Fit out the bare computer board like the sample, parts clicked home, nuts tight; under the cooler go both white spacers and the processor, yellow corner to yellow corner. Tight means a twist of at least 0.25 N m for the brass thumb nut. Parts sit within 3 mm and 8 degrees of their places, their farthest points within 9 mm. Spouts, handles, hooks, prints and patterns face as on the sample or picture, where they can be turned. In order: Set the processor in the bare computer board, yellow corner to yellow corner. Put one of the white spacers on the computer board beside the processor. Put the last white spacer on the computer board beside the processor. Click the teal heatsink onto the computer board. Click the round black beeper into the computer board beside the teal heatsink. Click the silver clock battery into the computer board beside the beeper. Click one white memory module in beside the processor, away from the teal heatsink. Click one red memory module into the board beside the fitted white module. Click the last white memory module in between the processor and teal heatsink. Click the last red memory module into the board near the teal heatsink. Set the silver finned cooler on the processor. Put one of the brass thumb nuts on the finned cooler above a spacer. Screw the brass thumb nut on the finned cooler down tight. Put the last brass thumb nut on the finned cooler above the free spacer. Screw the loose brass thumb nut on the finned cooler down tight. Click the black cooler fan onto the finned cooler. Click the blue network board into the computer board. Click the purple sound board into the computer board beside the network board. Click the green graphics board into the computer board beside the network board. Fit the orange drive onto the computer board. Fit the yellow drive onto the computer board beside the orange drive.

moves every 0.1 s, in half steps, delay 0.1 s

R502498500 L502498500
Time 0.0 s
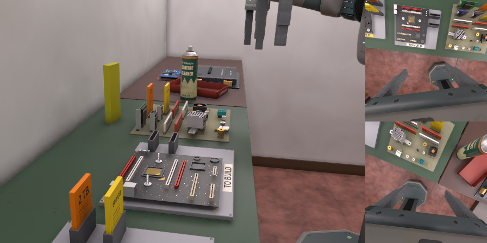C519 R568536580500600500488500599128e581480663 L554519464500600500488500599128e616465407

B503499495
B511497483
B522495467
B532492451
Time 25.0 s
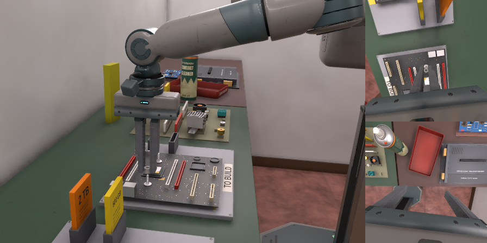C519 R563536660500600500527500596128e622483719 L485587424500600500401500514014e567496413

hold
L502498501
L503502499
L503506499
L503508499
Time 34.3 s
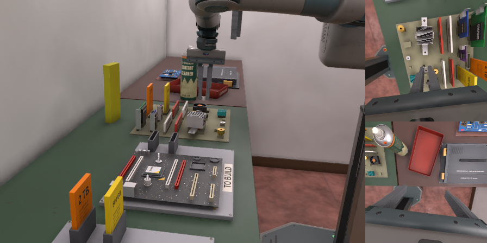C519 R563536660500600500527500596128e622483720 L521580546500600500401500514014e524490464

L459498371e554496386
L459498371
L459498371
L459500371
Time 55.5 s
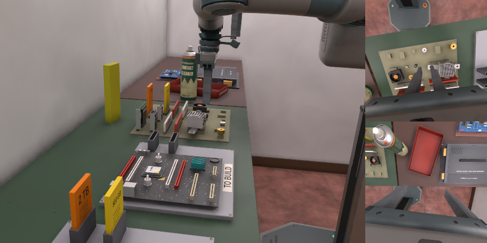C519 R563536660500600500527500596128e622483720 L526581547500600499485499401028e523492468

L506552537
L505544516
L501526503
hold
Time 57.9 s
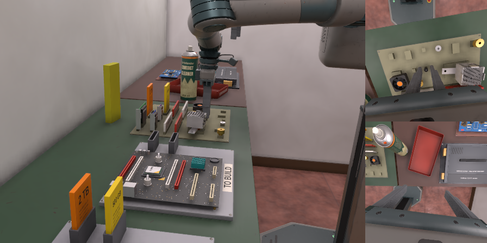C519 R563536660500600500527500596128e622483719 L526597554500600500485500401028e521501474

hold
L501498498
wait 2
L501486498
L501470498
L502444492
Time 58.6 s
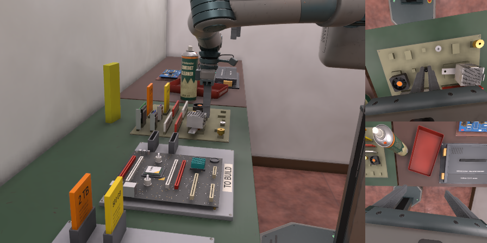C519 R563536660500600500527500596128e622483719 L526596554500600500486500401012e521500474

L500426482
L498420461
L494428434
L490450402e540464401
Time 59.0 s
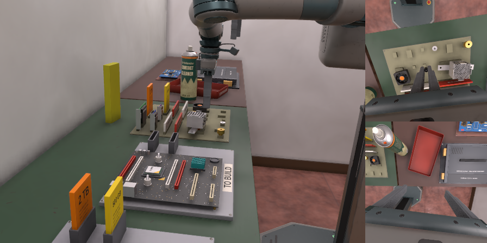C519 R563536660500600500527500596128e622483719 L526586551500600500486500401012e522495470

L486472378
L486490367
L486498362
L486498362
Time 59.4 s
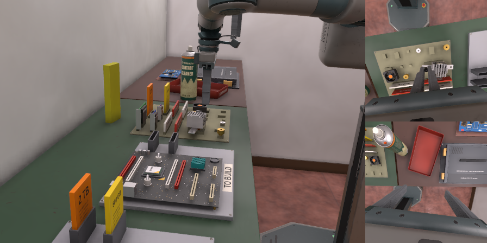C519 R563536660500600500527500596128e622483720 L523579530500600500486500401012e534491445

L486498362e585502387
L486498362e590502396
L484498361e591504405
L484500361e596508410
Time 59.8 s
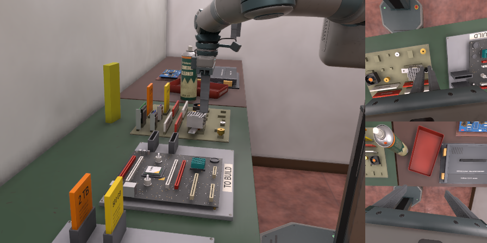C519 R563536660500600500527500596128e622483720 L520579506500600500486500401012e550492426

L483498363e596508419
L486500362e592510430
L486500365
L488508370
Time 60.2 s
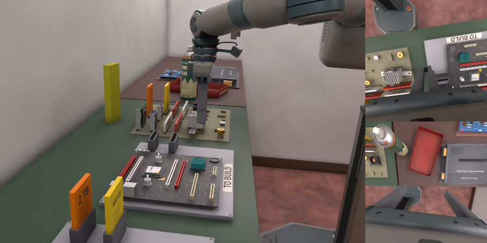C519 R563536660500600500527500596128e622483719 L517579485500600500486500401012e563493415

L486522383
L489544407
L493560436
L498558465
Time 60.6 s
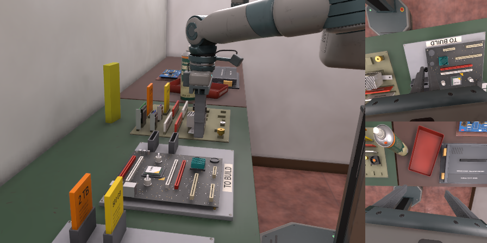C519 R563536660500600500527500596128e622483719 L515584463501600500486500401012e576496407

L501546485
L502526496
hold
L502502501
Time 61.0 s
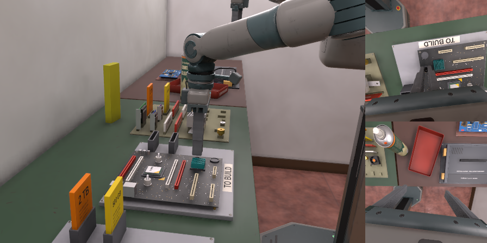C519 R563536660500600500527500596128e622483719 L514592460500600500486500401012e576497407

hold
hold
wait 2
L503496504
hold
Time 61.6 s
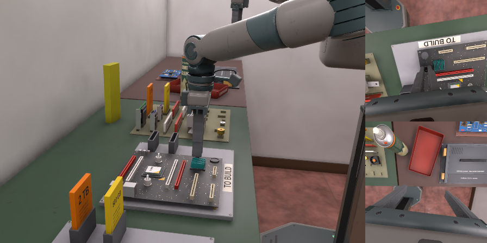C519 R563536660500600500527500596128e622483719 L514593460500600500486500401012e576497408

hold
hold
L502500501502500501500
L504504502
L504508500
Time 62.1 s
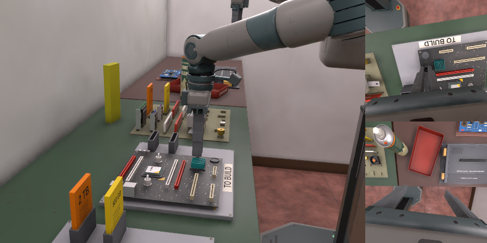C519 R563536660500600500527500596128e622483719 L514592460500600500486500401012e575497408

L503510499
L502514501
L502516501
L502518501
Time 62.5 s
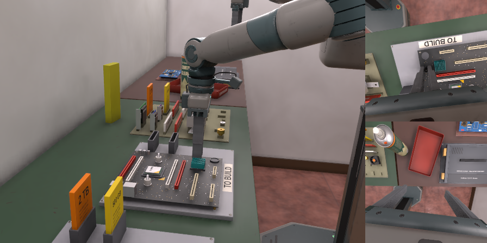C519 R563536660500600500527500596128e622483719 L514594460500600500486500401012e575498408

L504522502
L504528500
L504532500
L504534500
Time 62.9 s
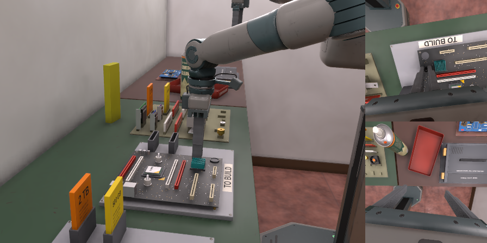C519 R564536660500600500527500596128e622483719 L514595460499600500486500401012e575498408

L504538500
hold
L504540500
hold
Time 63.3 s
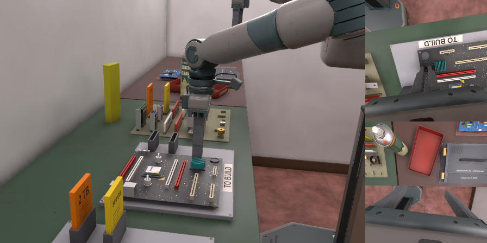C519 R564536660500600500527500596128e622483719 L514595460499600499486499401012e574498408

hold
hold
L504538500
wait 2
L504528500
L504518500
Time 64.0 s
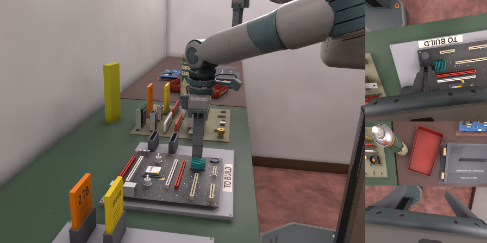C519 R564536660500600500527500596128e622483719 L514595460499600499486499401012e574498408

L504508500
L504498500
L504496502
hold
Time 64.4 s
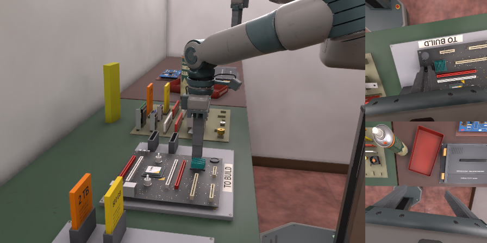C519 R563536660500600500527500596128e622483719 L514595460500600500486500401012e575498408

L504496502
hold
hold
L504496502500500500510
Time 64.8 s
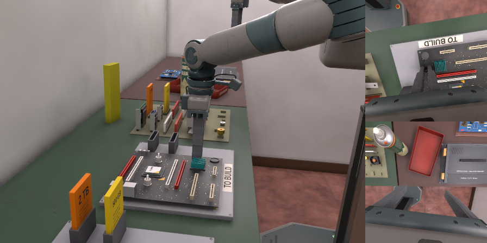C519 R563536660500600500527500596128e622483719 L514595460500600500486500401012e575498408

L504496502500500500507
hold
hold
hold
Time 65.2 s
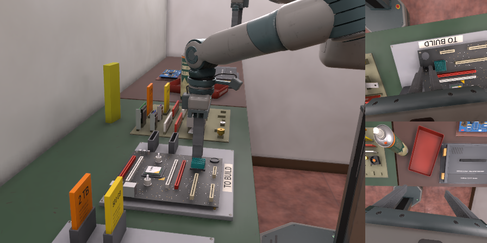C519 R563536660500600500527500596128e622483719 L515595460499600500486500401019e576498408

hold
L502496501
L502484501
L504472502
L505466512
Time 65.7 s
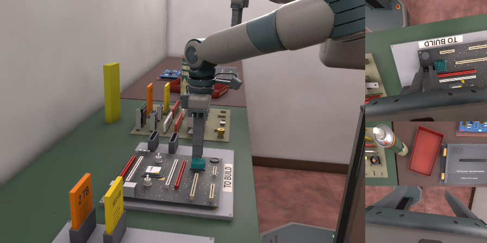C519 R563536660500600500527500596128e622483719 L514594460500600500486500401019e576498407

L511466526500500500503
L520476553e474490511
L528486582e458490521
L536496609e437490535
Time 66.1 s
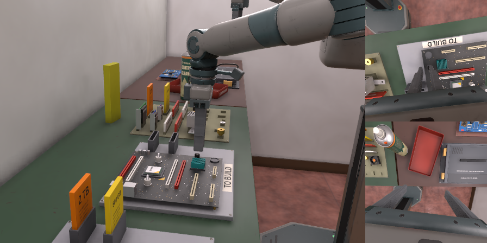C519 R563536660500600500527500596128e622483719 L516589466499600501486500401022e574496409

L541498625500500500503e424494546
L546500634e413494556
L548500635500500500500
L548502635
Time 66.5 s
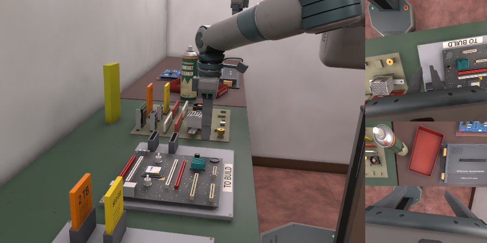C519 R563536660500600500527500596128e622483719 L522589484499600500486500401025e564496414

L547502637500500500504
L547504637e395506603
L547504637e397502613
L545506636
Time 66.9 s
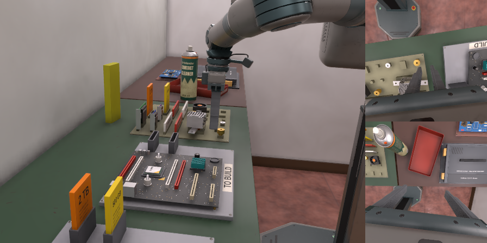C519 R563536660500600500527500596128e622483719 L531589510499600499486499401029e542496434

L545506631500500500503
L542506619
L535506599e441512607
L525512569
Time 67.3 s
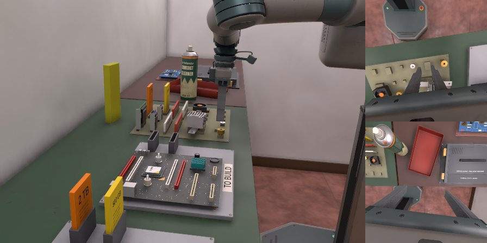C519 R563536660500600500527500596128e622483719 L538591532499600499486498401032e528499455

L515516541502500501500
L509514518
hold
hold
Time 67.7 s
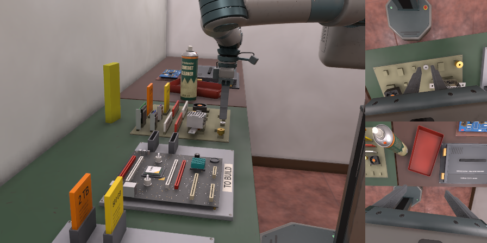C519 R563536660500600500527500596128e622483719 L540593540499600499486499401032e525500461

hold
hold
hold
hold
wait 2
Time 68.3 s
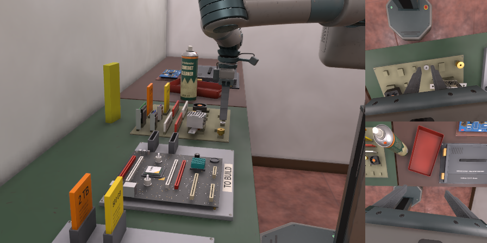C519 R563536660500600500527500596128e622483719 L540593540499600499486499401032e525500461

L502508496500502500500
L502518496
L502524496
L501524498
L501516498
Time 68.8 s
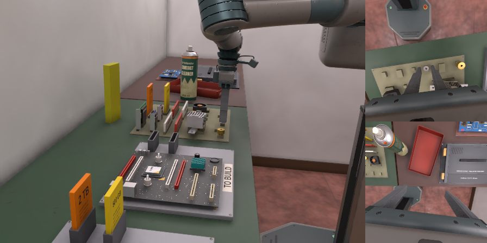C519 R563536660500600500527500596128e622483719 L540596540499600499485499401032e526503461

hold
hold
L501498498500500500468
hold
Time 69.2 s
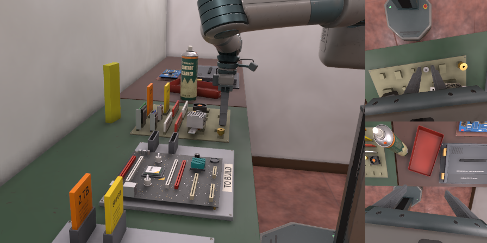C519 R563536660500600500527500596128e622483719 L540598540499600499485499401032e526504461

hold
hold
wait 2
L503486499
L501472498
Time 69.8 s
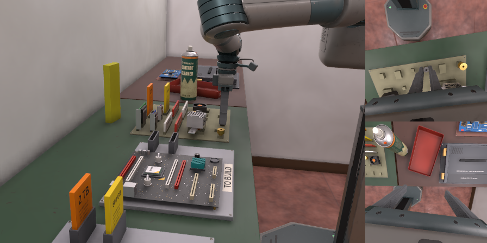C519 R563536660500600500527500596128e622483719 L540598539499600499485499401017e526503461

L500458491500504500500
L498454477500512500500
L495464457500524500500
L492480437500534500500e531472435
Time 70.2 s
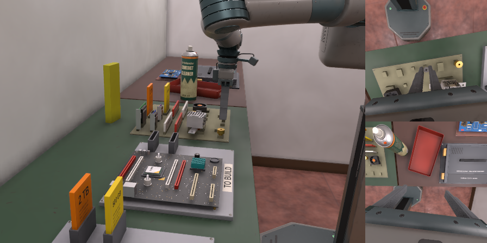C519 R563536660500600500527500596128e622483719 L539591537499600499481499402017e527499456

L488492422500542500500
L487496417500544500500
L488498415500546500500
L488500415498546499500
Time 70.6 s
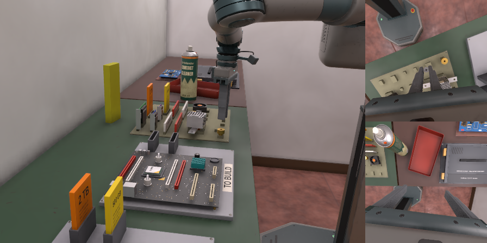C519 R563536660500600500527500596128e622483719 L537590525499600500458499409017e536496442

L488500415498546499500
L487498417498546499500e560488427
L487498417500546500500e563486429
L488498415500546500500
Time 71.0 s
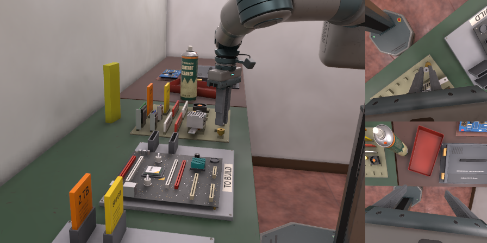C519 R563536660500600500527500596128e622483720 L535590510499600500435499424017e546494429

L488500415500546500500
L488498415498546499500
L487498417498546499500
L487498417498546499500
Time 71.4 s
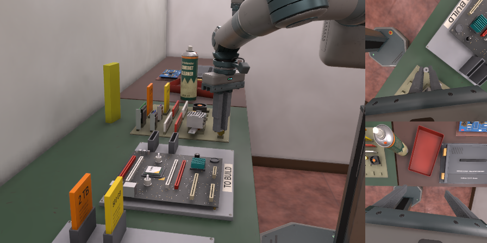C519 R563536660500600500527500596128e622483720 L532590496500600500417500445017e559494418

L488498418500546500500
L489498416500546500500
L489498416500546500500
L488498415500546500500
